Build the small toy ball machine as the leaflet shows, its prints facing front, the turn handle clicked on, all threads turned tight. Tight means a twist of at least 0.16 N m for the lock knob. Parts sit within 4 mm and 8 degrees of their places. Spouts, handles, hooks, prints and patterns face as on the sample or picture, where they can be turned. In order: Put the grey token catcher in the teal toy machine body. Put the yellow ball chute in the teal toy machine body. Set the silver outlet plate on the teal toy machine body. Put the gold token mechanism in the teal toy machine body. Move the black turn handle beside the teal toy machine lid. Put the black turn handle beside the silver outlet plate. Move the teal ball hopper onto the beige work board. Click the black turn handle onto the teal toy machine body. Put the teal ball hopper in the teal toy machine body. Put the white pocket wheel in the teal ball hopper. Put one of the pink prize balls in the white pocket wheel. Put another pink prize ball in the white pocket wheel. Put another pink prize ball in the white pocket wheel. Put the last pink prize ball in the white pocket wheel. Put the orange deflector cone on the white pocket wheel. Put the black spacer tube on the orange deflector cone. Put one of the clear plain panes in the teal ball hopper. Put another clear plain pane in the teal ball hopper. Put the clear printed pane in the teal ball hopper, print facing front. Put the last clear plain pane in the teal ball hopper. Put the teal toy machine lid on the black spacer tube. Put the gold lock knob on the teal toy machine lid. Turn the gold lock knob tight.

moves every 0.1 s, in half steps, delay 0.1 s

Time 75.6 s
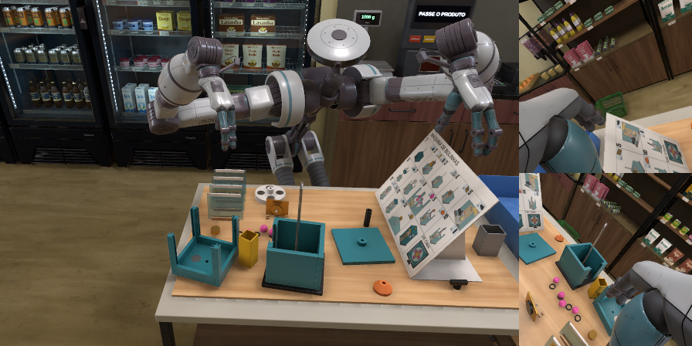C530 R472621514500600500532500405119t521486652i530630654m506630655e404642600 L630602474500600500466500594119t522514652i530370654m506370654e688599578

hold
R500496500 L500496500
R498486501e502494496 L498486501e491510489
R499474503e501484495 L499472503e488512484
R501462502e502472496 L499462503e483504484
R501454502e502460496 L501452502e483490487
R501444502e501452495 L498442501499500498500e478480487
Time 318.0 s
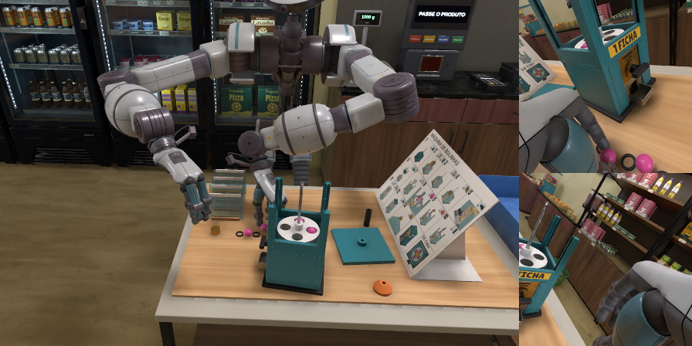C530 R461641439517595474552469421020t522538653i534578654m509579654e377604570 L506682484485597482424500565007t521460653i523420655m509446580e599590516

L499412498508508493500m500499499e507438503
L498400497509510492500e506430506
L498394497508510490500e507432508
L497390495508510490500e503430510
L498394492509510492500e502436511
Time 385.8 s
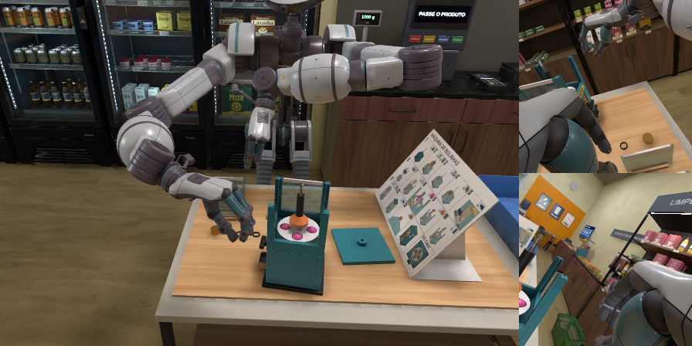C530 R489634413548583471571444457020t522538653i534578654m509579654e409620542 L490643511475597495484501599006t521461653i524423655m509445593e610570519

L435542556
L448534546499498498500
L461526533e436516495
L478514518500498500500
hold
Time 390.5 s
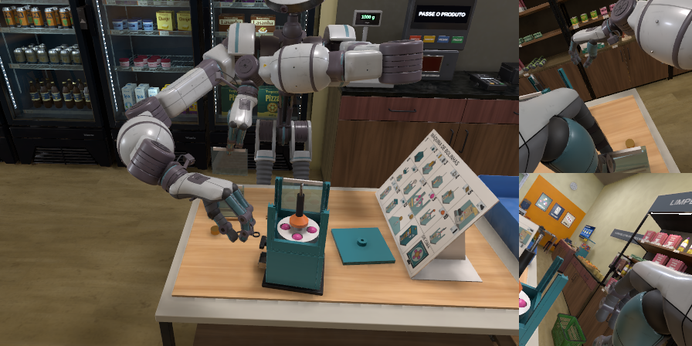C530 R489634413548583471571444457020t522538653i534578654m509579654e409620542 L478632513476597495486502599000t521452653i525433655m509444578e597566518

L519436409501502502500e548482513
L521442403498504501500e545484512
L523450399e537488510
L522456398498504501500e531494509
L521460396e525498506
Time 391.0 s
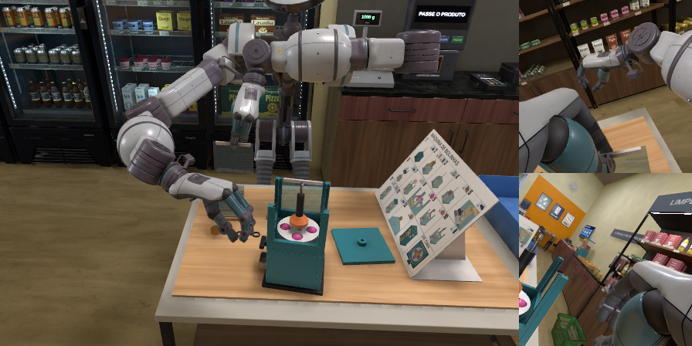C530 R489635413548583471571444457020t522538653i534578654m509579654e409620542 L484616488475597496488501599000t521452653i525433655m509444578e609560521

L524464397500502500500e519500505
L527466395500502500500e515502502
L530464395498504501500e511500503
L533466396e510502501
L536466398498502501500e507502500
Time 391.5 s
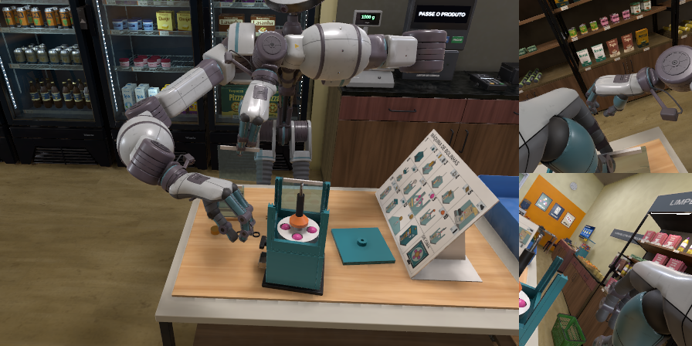C530 R489634413548583471571444457020t522538653i534578654m509579654e409620542 L491606461475597497491501600000t521452653i525433655m509444578e613559522

L540468401498502501500e507502500
L547470404498502501500e508502502
L557472409498502501500e513508502
L573478420498502501500e526512505
L590484436498502501500e545508512
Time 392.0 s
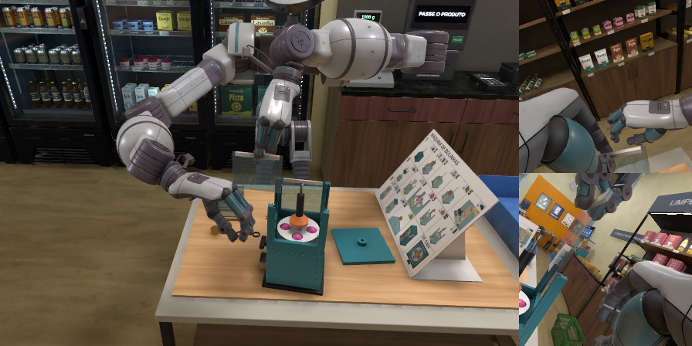C530 R489634413548583471571444457020t522538653i534578654m509579654e409620542 L503599437475597498494501600000t521452653i525433655m509444578e614560522

L593492453498502501500
L588502468498502501500
L565514479
L539520488500502500500
L516522492
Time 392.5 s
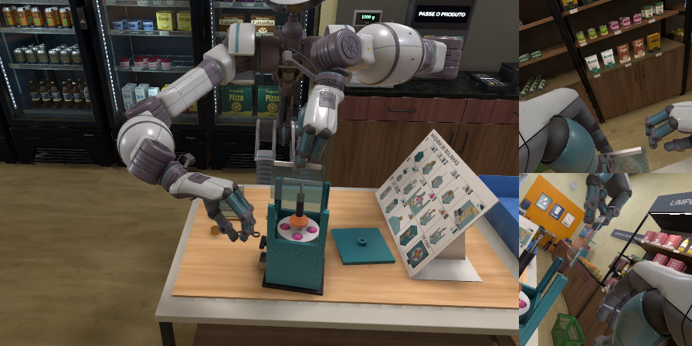C530 R489634413547583471571444457020t522538653i534578654m509579654e409620542 L525600427474597498496501600000t521452653i525433655m509444578e627565526

L505512497
hold
hold
hold
hold
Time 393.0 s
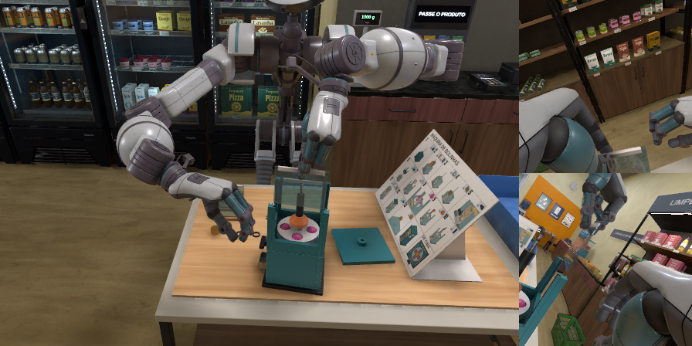C530 R489634413548583471571444457020t522538653i534578654m509579654e408620542 L525601426474597498496501600000t521452653i525433655m509444578e628566526

L498500501497498499500
L499502503
L500502504497496499500e505492504
L502502503
L501504502498498501500
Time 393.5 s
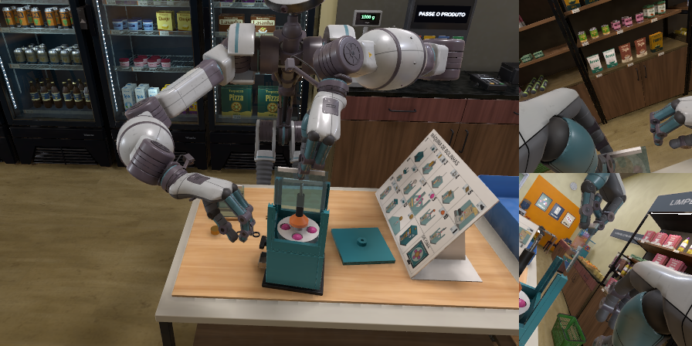C530 R489634413548583471571444457020t522538653i534578654m509579654e408620542 L525602427475597496494503600000t521452653i525433655m509444578e628565526

L500508500
hold
L500502500
hold
hold
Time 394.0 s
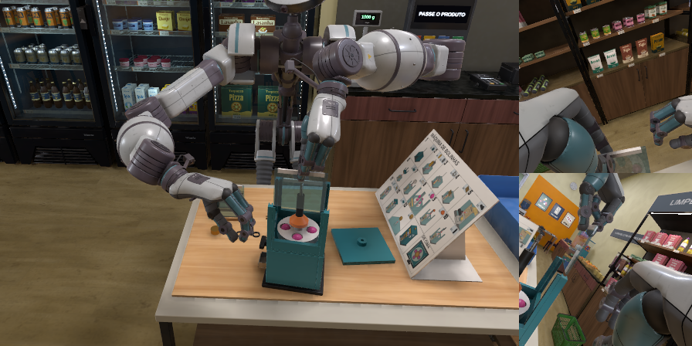C530 R489634413548583471571444457020t522538653i534578654m509579654e408620542 L525603427474597495494503600000t521452653i525433655m509444578e629566526

L500500500
L502504499502500499500
L502506499
L500508500
L498508501
L500508500
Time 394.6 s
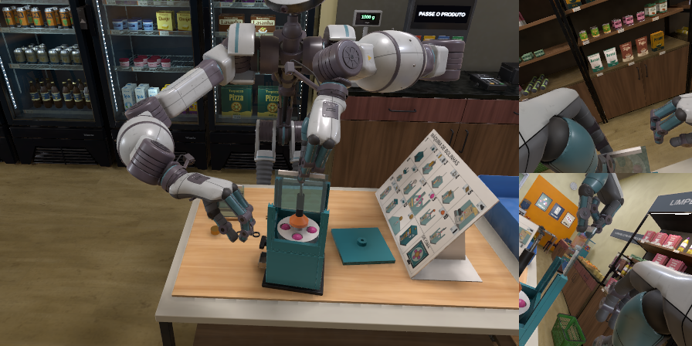C530 R489634413548583471571444457020t522538653i534578654m509579654e408620542 L525604427475597496494503600000t521452653i525433655m509444578e629566526

hold
hold
hold
L500512500
L500528500
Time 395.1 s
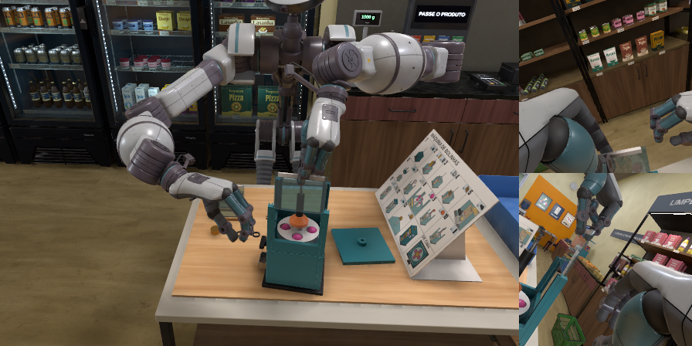C530 R489634413548583471571444457020t522538653i534578654m509579654e408620542 L525605427475597496494503600000t521452653i525433655m509444578e629567526

L500548500
L500556500e507520500
L500562500e507522500
L500560500e503526498
L498560501e503530498
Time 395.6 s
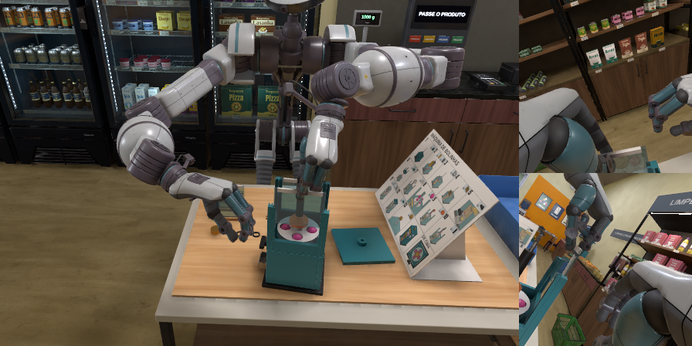C530 R489634413548583471571444457020t522538653i534578654m509579654e409620542 L525616426475597496494503600000t521452653i525433655m509444578e630571526

L497548499e504524500
L500536500e502516499
L500522500
hold
hold
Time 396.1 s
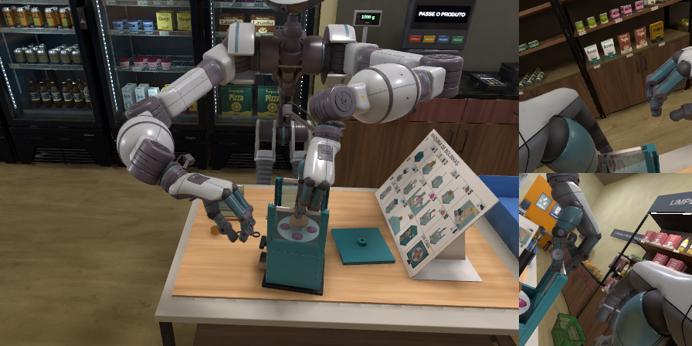C530 R489634413548583471571444457020t522538653i534578654m509579654e409620542 L525628426475597496494503600000t521452653i525433655m509444578e630577525

hold
hold
L500500500t501494498i501506498
Lt500501500i500501500
Li500499500
hold
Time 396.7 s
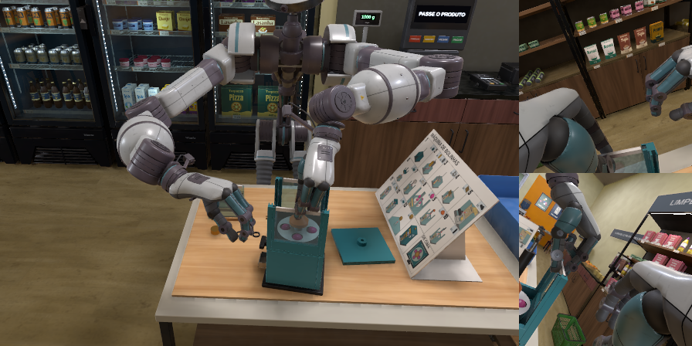C530 R489634413548583471571444457020t522538653i534578654m509579654e409620542 L525628427475597496494503600000t521453653i525432655m509444578e630577525

Lt500501500i500499500
Li500499500
Lt500505500i499495500m500500501
Lt500505500i499494500m500499504
Lm500502508
Lm500502510
Lm500501506
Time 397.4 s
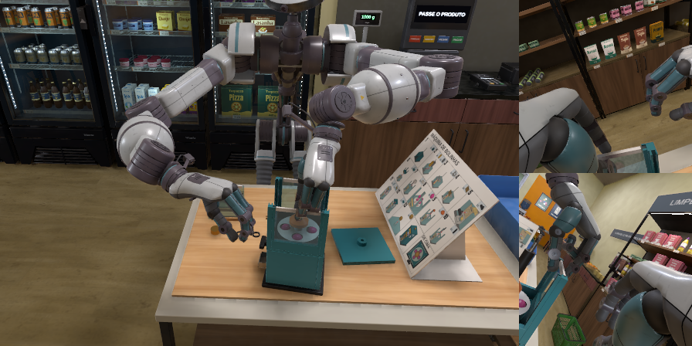C530 R489634413548583471571444457020t522538653i534578654m509579654e409620542 L525628427475597496494503600003t521459653i524426655m509445584e630577525

Lm500499504
L500496500m500500503
L500488500m500500504
L500476500m500500502
L500466500m500500502
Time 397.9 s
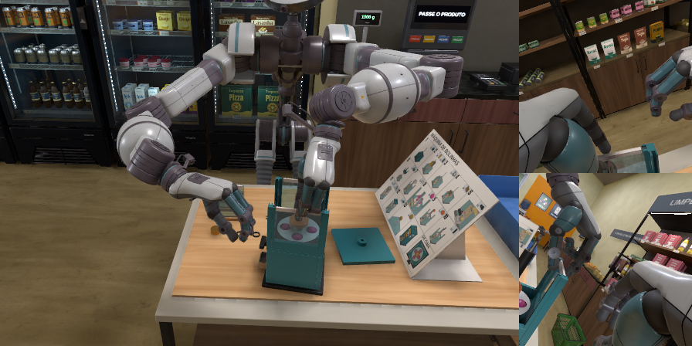C530 R489634413548583471571444457020t522538653i534578654m509579654e409620542 L525627427475597496494503600003t521459653i524425655m509445591e630577525

L500470500
L500484500
hold
hold
hold
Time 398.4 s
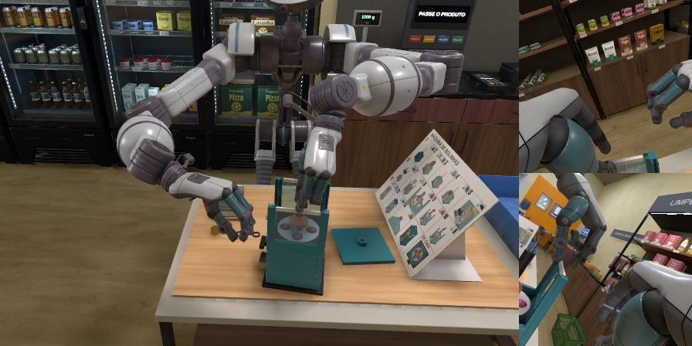C530 R489634413548583471571444457020t522538653i534578654m509579654e409620542 L525622427475597496494503600003t521459653i524425655m509445593e630575525

L487486510t501502501i500498500
L472474519500498500500
L447476537e477478493
L432494550499496498500e468480489
L425512565e468486489
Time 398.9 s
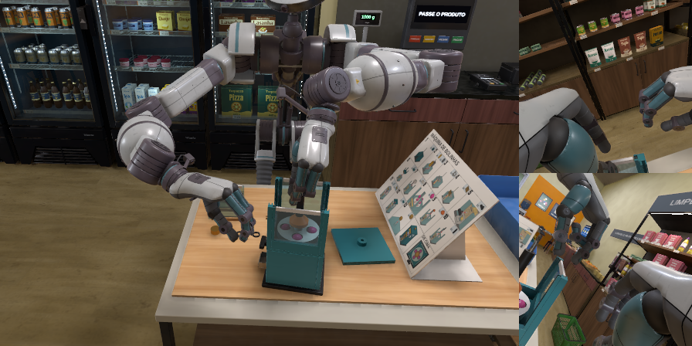C530 R489634413548583471571444457020t522538653i534578654m509579654e409620542 L520618430475597496493503600006t522461654i524424655m509445593e628572525

L425522573500496500500
L434532580
L443538586e479504492
L449538589502498499500
L452538590502496499500
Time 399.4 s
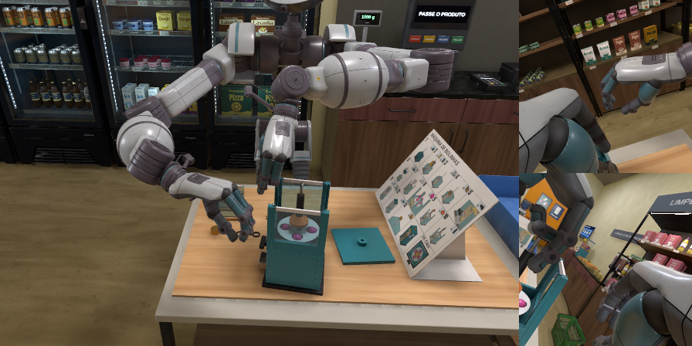C530 R489634413548583471571444457020t522538653i534578654m509579654e409620542 L502625449475597494490503599006t522461654i524423655m509445593e621572522

L453544592503496501500e475514490
L455544591e470510490
L459544590502498499500e468512489
L460544592502496499500e462516488
L461546594e459520487
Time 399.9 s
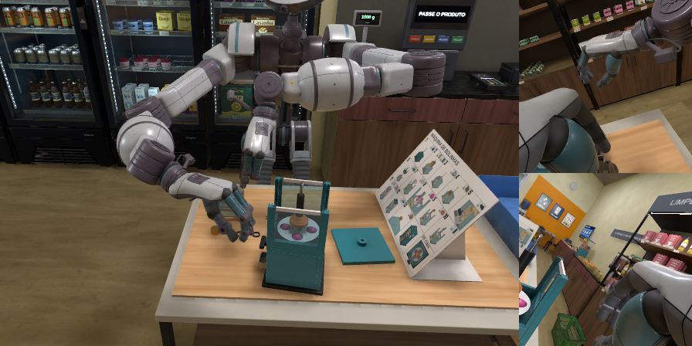C530 R489634413548583471571444457020t522538653i534578654m509579654e409620542 L490635473475597494487503599006t522461654i524423655m509445593e614574520

L460544592500498500500e455520488
L462546591500496500500e448522487
L462546591502496499500e443524488
L464544587e446526488
L467538576502498499500e445522491
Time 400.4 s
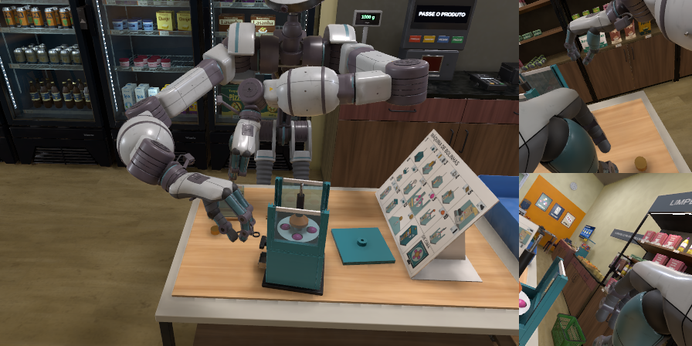C530 R489634413548583471571444457020t522538653i534578654m509579654e409620542 L480647497475597493483503599006t522461654i524423655m509445593e602580517

L474534565e449522493
L480522547500498500500e462516495
L491512527e480510498
L496504509e493502500
hold
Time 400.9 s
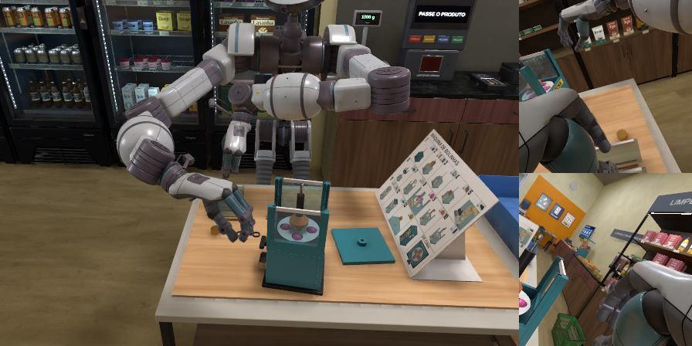C530 R489634413548583471571444457020t522538653i534578654m509579654e409620542 L474654512476597493482503598006t522461654i524423655m509445593e592585515

hold
L504518502
L509536506502500499500
L510550508e504528500
L507550503e502526499
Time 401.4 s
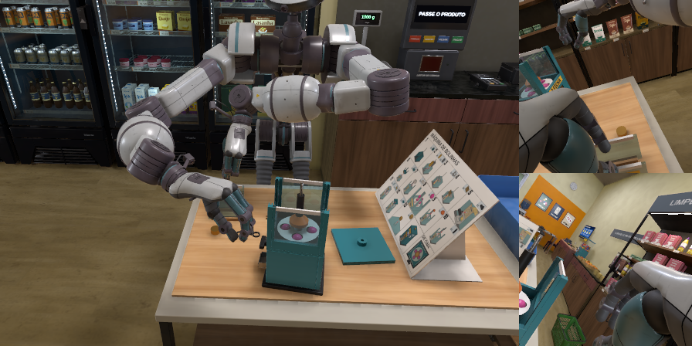C530 R489634413548583471571444457020t522538653i534578654m509579654e409620542 L474658513476597493482502598006t522461654i524423655m509445593e592587515

L503542501e502522499
L501530502e500518500
L500514500e500506500
hold
hold
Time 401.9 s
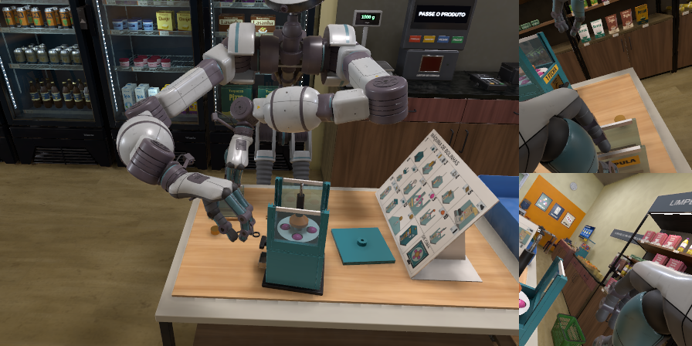C530 R489634413548583471571444457020t522538653i534578654m509579654e409620542 L475667513476597494482502598006t522461654i524423655m509445593e592592515

hold
Lt500496500i500502500
Lt500493500i501505500
hold
Lt500494500i501506500
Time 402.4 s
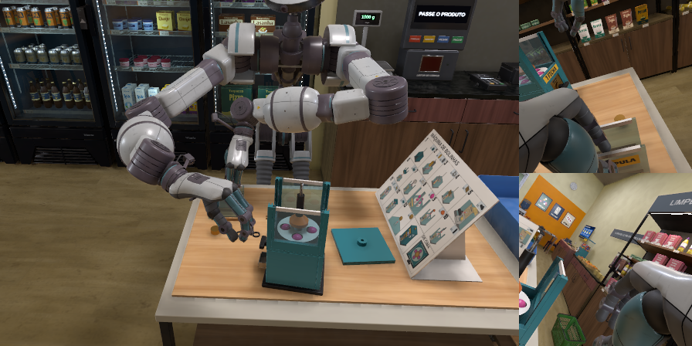C530 R489634413548583471571444457020t522538653i534578654m509579654e409620542 L475667513476597494482502598000t522457654i524426655m509445593e592592515

Lt499494500i500505500
Lt499494499i500505500
Lt500498499
Lt501494497i501507497m500500498
Lt501489496i502512495m500501496
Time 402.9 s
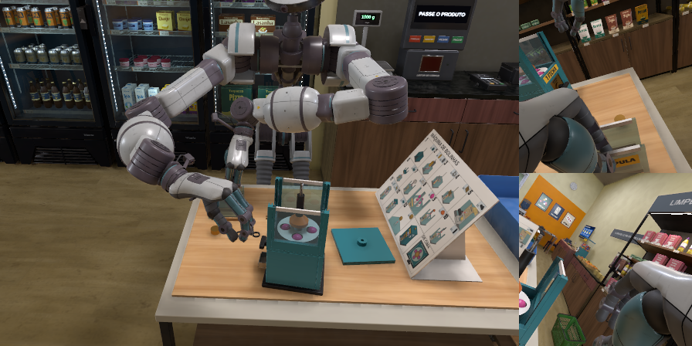C530 R489634413548583471571444457020t522538653i534578654m509579654e409620542 L475667513476597494482502598000t521452654i524431656m509445593e592592515

Lt502485495i503513495
Lm500500496
Li502512495m500500496
Li501513495m500500496
L500496500m500500496
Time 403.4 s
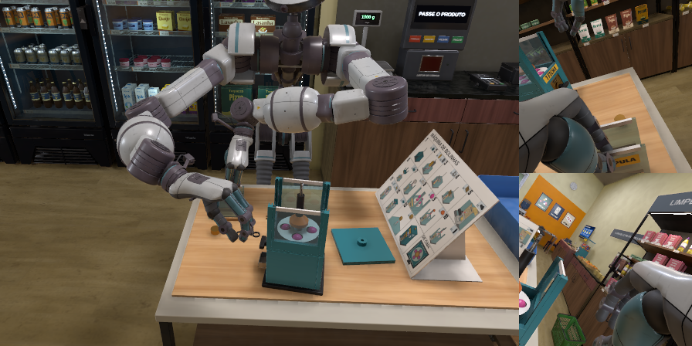C530 R489634413548583471571444457020t522538653i534578654m509579654e409620542 L475667513476597494482502598000t522450653i526432655m509446588e592592515

L500482500500498500500
L500466500500494500500m500500496
L500442500500486500500e486472499
L500424500500476500500m500500496e476462498
L501404495500468500500e469454500
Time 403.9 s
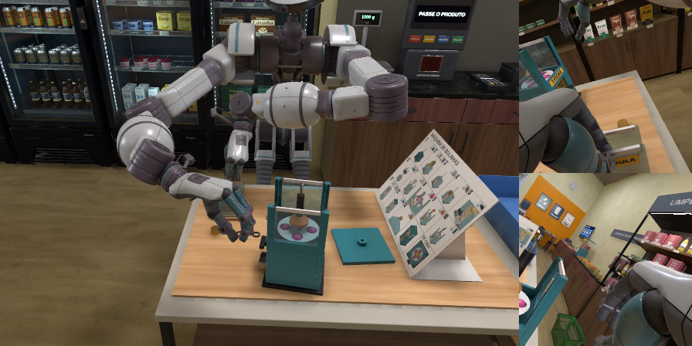C530 R489634413548583471571444457020t522538653i534578654m509579654e409620542 L476659513476597492475502597000t521450653i525432655m509446581e590587515

L504396488500462500500e468444501
L509392480500460500500m500498499e465402507
L514394473501460497500e470362516
L518396461501458497500e476344526
L525402452501458497500e484356535
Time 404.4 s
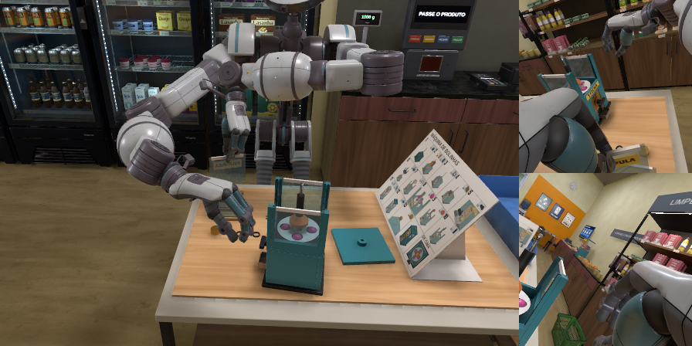C530 R489634413548583471571444457020t522538653i534578654m509579654e409620542 L477635509479597485448502585000t521450653i525432655m509444579e584569516

L531410439499460498500e493386535
L537426431499460498500e499408533
L540432420500460500500e500424531
L542442416500460500500e497446523
L545458412500460500500e489456521
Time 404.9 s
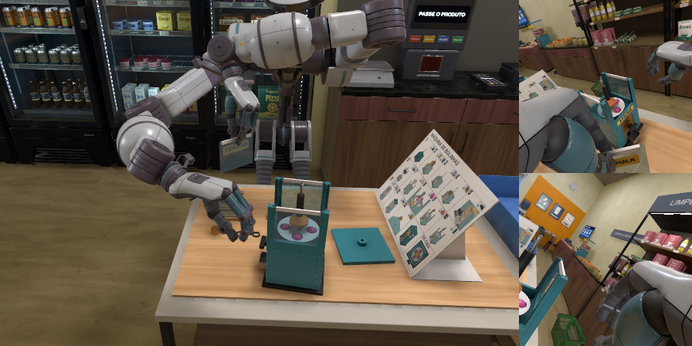C530 R489634413548583471571444457020t522538653i534578654m509579654e409620542 L487612491486597479419501558000t521450653i525432655m509444579e582538525

L547462408499460498500e487464517
L548466405499460498500e485486507
L548472405499460498500e482498501
L548476403499460498500e469488507
L547476404497460499500e462490507
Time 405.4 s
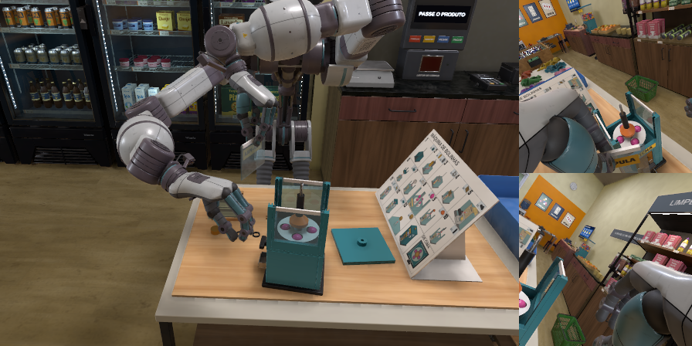C530 R489634413548583471571444457020t522538653i534578654m509579654e409620542 L498604469494597476404501529000t521450653i525432655m509444579e580534527

L541478414497464499500e467506499
L536492429497470499500e470524490
L527504448499478498500e476524491
L517512466497486499500
L505508485497492499500
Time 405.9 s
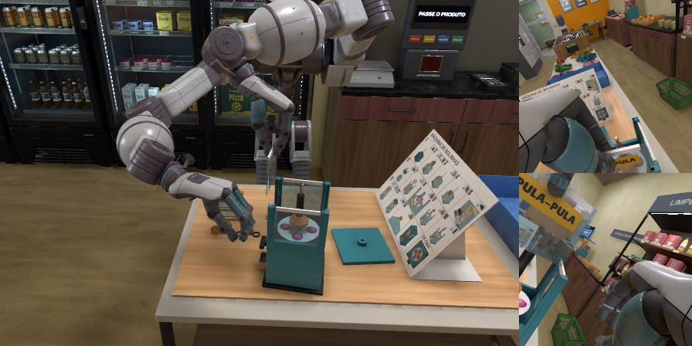C530 R489634413547583471571444457020t522538653i534578654m509579654e408620542 L509600449502597475400502499000t521450653i525432655m509444579e572537527

hold
L499500503500500500500
hold
hold
L502502499
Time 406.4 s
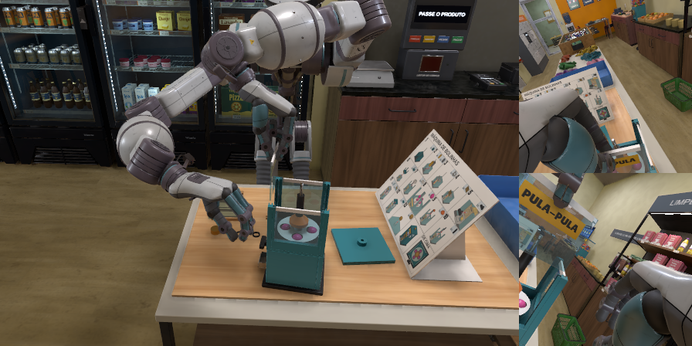C530 R489634413548583471571444457020t522538653i534578654m509579654e408620542 L510601447502597475400501496000t521450653i525432655m509444579e570538526

L500504500
L500506500
L498508501
hold
hold
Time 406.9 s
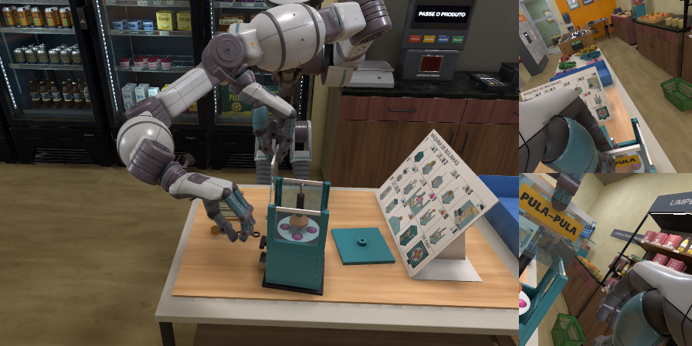C530 R489634413548583471571444457020t522538653i534578654m509579654e408620542 L510603447502597475400502496000t521450653i525432655m509444579e570539526

hold
L501500502
hold
hold
hold
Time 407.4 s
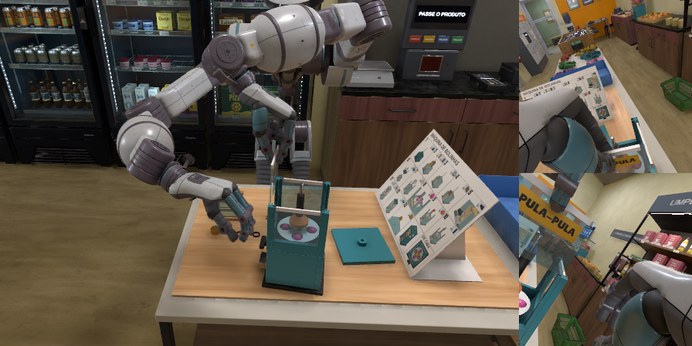C530 R489634413548583471571444457020t522538653i534578654m509579654e408620542 L510603447502597475400502496000t521450653i525432655m509444579e571539526

L502500499503500501500
L502502499
L502504499
L500506500
L500508500
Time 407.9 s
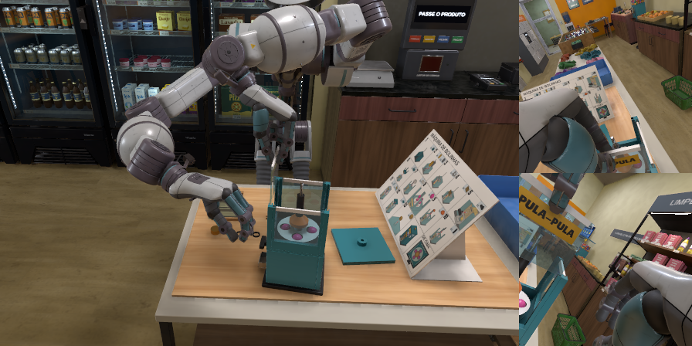C530 R489634413548583471571444457020t522538653i534578654m509579654e408620542 L510604447502597476400501496000t521450653i525432655m509444579e571539525

L498508501
L500506500
hold
hold
hold
L499512503
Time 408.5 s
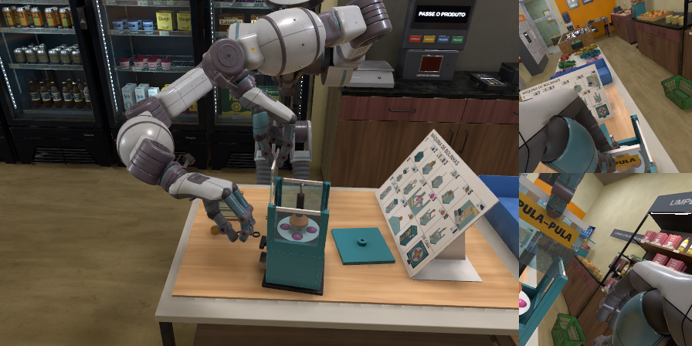C530 R489634413548583471571444457020t522538653i534578654m509579654e408620542 L510605447502597476400501496000t521450653i525432655m509444579e571540525

L498528501
L500546500e500516493
L501556497e498518492
L500560500
L499564503
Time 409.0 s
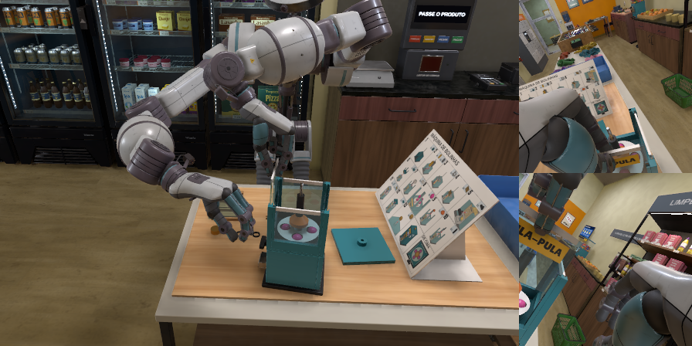C530 R489634413548583471571444457020t522538653i534578654m509579654e409620542 L510613446502597476400501496000t521450653i525432655m509444579e571543524

L500556500
L500548500
L500534500
L500520500
L500508500
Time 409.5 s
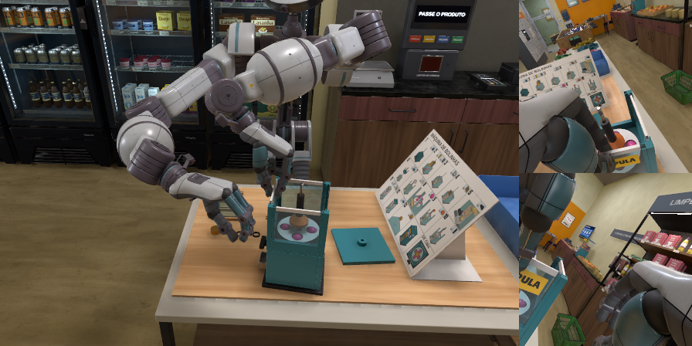C530 R489634413548583471571444457020t522538653i534578654m509579654e409620542 L510627447502597476400502496000t521450653i525432655m509444579e571551521

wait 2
L500502500
Lt502491497i502510497
Lt501497499i501503499
Lt500501500i500499500
hold
Lt500501500
Lt500501500i500499500
Lt500503500i499497500
